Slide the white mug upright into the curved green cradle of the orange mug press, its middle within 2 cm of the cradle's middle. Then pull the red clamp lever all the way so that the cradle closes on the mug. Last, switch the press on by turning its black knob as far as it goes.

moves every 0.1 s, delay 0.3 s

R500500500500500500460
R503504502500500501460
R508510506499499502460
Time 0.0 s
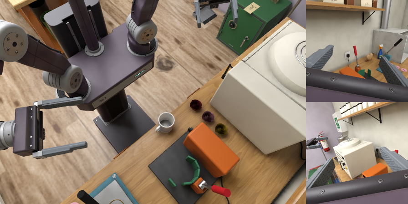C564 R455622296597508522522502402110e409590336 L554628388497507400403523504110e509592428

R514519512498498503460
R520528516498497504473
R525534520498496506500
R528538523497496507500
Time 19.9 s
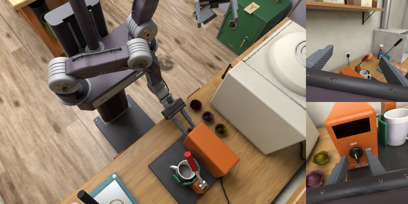C564 R544735326560539431425500434042e485647369 L554628389497507400403523505110e508592428

hold
R499499500501500498500
R500499500505500493500
R500499500511500487500
R501499501516500481500
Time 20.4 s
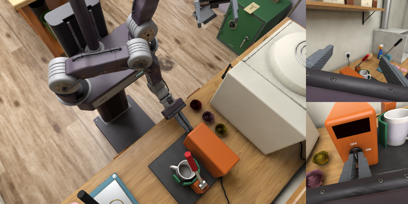C564 R544735326560539431424500434009e485647369 L554628388497507400403523505110e508592428

R501499501520500476500
R501499501523500473500
R501498501525500471500
R501498501525500470500
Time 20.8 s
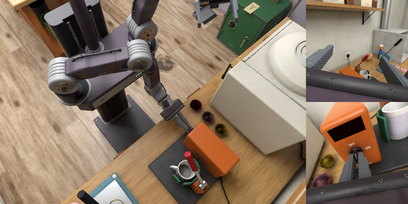C564 R544735326569538438427528437009e485647366 L554628388497507400403523505110e508592428

R501498501525500470500
R501498501525500470500
R501498501524500472500
R501498500520500476500
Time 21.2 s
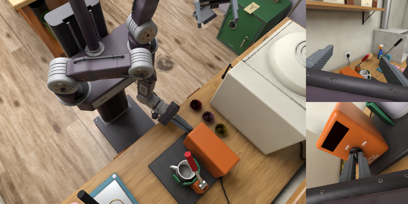C564 R544735326582526450450575457009e487655360 L554628388497507400403523505110e508592428

R501498500516500480500
R501498500514500483500
R500498500511500486500
R500498500509500489500
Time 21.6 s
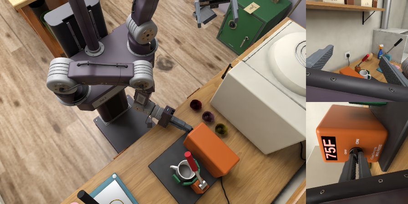C564 R544734326589508455484598486009e487666357 L554628388497507400403523505110e508592428

R500498500507500491500
hold
hold
R500498500502500496536
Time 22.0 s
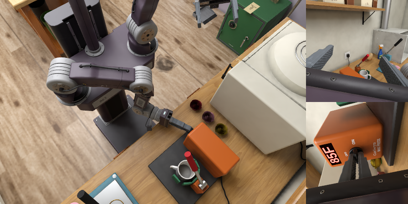C564 R544734326590499456501600500009e487671357 L554628388497507400403523505110e508592428

hold
R500499500502500497500
hold
hold
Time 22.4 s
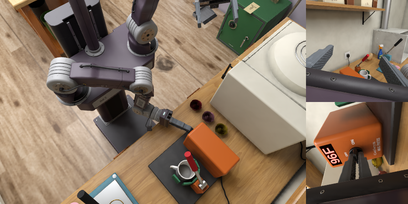C564 R544734327590498456503600502033e486672357 L554628388497507400403523504110e508592428

R494499501500500502500
R488498505501500506500
R488493510501499510500
R491485514501499513500
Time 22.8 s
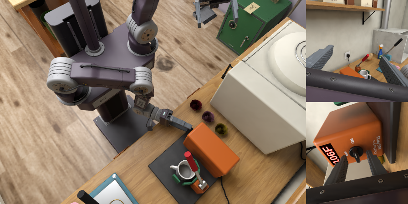C564 R544734327590497456505600503045e486672357 L554628389497507400403523504110e508592428

R497477515501499516500
R503470516501499519500
R505469515501499519500
R504471514501499517500
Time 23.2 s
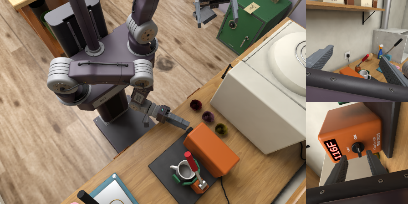C564 R540730332590512457489599505045e487655362 L554628388497507400403523505110e508592428

R502477511501499513500
R502484508501500509500
R501491504501500505500
hold
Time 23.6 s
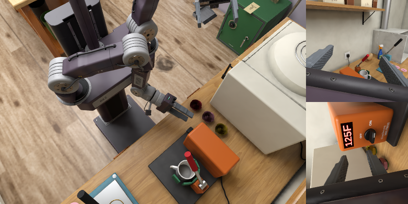C564 R543718338584535459464593506045e480628365 L554628389497507400403523505110e508592428

hold
hold
hold
hold
